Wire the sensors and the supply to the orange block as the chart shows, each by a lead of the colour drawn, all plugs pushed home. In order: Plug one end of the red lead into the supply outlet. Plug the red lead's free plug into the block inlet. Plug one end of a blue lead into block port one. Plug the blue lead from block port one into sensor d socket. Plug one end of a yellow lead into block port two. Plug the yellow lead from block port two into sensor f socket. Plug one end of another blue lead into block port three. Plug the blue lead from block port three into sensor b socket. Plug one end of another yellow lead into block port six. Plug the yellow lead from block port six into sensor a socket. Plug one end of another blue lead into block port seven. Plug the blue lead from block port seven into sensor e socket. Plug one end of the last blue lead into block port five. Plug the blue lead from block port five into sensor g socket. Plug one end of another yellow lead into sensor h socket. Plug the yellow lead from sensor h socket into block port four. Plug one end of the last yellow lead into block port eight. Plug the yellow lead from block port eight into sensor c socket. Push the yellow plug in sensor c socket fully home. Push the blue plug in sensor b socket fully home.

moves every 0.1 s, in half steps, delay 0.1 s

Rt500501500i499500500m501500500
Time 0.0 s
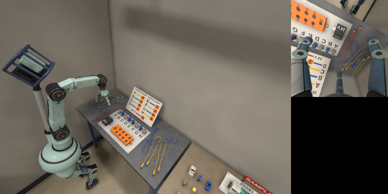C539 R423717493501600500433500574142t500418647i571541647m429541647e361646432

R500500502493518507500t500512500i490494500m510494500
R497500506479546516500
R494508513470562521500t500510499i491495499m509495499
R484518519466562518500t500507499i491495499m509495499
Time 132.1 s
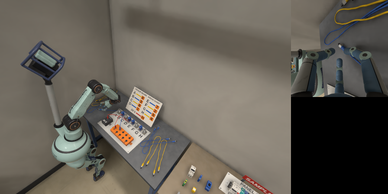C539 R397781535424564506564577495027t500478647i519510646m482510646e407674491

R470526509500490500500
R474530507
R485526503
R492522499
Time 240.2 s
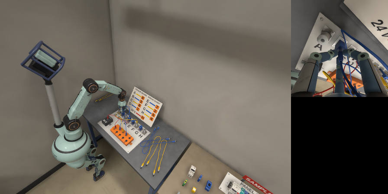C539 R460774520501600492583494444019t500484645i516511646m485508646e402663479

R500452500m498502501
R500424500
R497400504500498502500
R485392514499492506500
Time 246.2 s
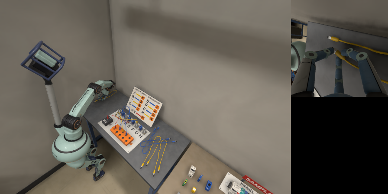C539 R383782577444576468565565539019t500475647i512506645m487505646e392697520

R533406453521500516500
R532408449529502522500
R535414441533504520500
R539422434535504519500
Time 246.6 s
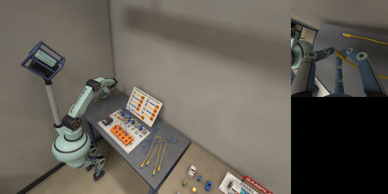C539 R390762567434573482557565551019t500475647i512506645m487505646e396678504

R542434426536506515500
R548446419539508511500
R551460414540508505500
R552470408538508501500
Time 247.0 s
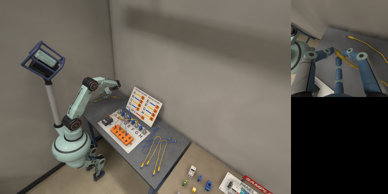C539 R399748550426567507555553565019t500475647i512506645m487505646e397663484

R552480404537510499500
R553488402536510494500
R555494402534510490500
R555496402531510487500
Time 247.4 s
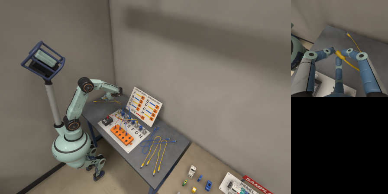C539 R410744532429564530560534572019t500475647i512506645m487505646e395656472

R555498402530512483500
R552500404528512481500
R552502404526512478500
R554502406524512478500
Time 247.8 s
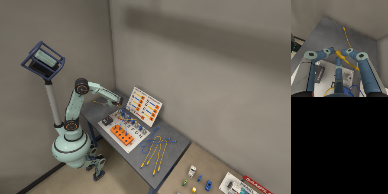C539 R422743511440561551570508571019t500475647i512506645m487505646e393652460

R554502406523514476500
R554502404522514471500
R553504402518516467500
R553508402514516466500
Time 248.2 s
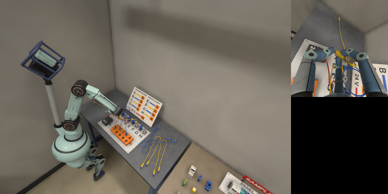C539 R436743488461559571576478561019t500475647i512506645m487505646e394651450

R552512404511518463500
R552516404510518459500
R552522408504520454500
R549532411499522453500
